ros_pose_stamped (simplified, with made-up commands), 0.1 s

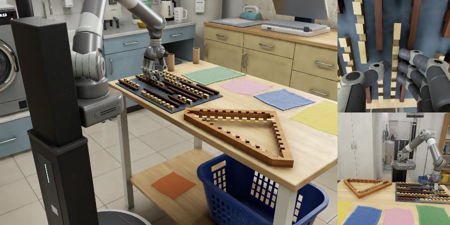R 589 199 47, -7 1 -100, -99 15 7, 15, tips 0 -20 176, 30 18 178, 0 18 178, -30 18 178. Base. Camera -572 -1050 612, 65 64 -42, 70 -72 -2
pose: {position: {x: 0.5890, y: 0.1994, z: 0.0470}, orientation: {x: 0.650, y: -0.759, z: -0.027, w: 0.022}}
gripper: {position: 0.0153}
thumb: {thumb_x: 0.0000, thumb_y: -0.0203, thumb_z: 0.1759}
index: {index_x: 0.0303, index_y: 0.0181, index_z: 0.1775}
middle: {middle_x: 0.0000, middle_y: 0.0183, middle_z: 0.1783}
ring: {ring_x: -0.0303, ring_y: 0.0178, ring_z: 0.1777}
base: {forward: 0.0000, left: 0.0000, turn_left: 0.000}

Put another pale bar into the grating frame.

pose: {position: {x: 0.5869, y: 0.2000, z: 0.0419}, orientation: {x: 0.650, y: -0.759, z: -0.026, w: 0.021}}
gripper: {position: 0.0155}
thumb: {thumb_x: 0.0000, thumb_y: -0.0204, thumb_z: 0.1752}
index: {index_x: 0.0303, index_y: 0.0176, index_z: 0.1769}
middle: {middle_x: 0.0000, middle_y: 0.0186, middle_z: 0.1778}
ring: {ring_x: -0.0303, ring_y: 0.0176, ring_z: 0.1771}
base: {forward: 0.0001, left: 0.0000, turn_left: 0.000}
